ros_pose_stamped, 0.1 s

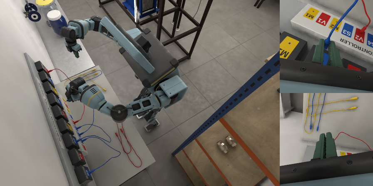R 431 -396 1141, 7 4 -100, -43 90 1, 2. L 613 -109 1091, 50 -22 -84, 0 97 -26, 12. Base. Camera 452 580 2128, -24 -41 -88, -86 51 -1
right_pose: {position: {x: 0.4305, y: -0.3964, z: 1.1412}, orientation: {x: -0.222, y: 0.974, z: 0.013, w: 0.038}}
right_gripper: {position: 0.0022}
left_pose: {position: {x: 0.6129, y: -0.1093, z: 1.0905}, orientation: {x: -0.036, y: 0.958, z: -0.125, w: 0.257}}
left_gripper: {position: 0.0115}
base: {forward: 0.0000, left: 0.0000, turn_left: 0.000}

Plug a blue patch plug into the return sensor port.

right_pose: {position: {x: 0.4303, y: -0.3962, z: 1.1415}, orientation: {x: -0.222, y: 0.974, z: 0.013, w: 0.038}}
right_gripper: {position: 0.0061}
left_pose: {position: {x: 0.6178, y: -0.1081, z: 1.0955}, orientation: {x: -0.035, y: 0.958, z: -0.124, w: 0.257}}
left_gripper: {position: 0.0000}
base: {forward: 0.0001, left: 0.0000, turn_left: 0.000}
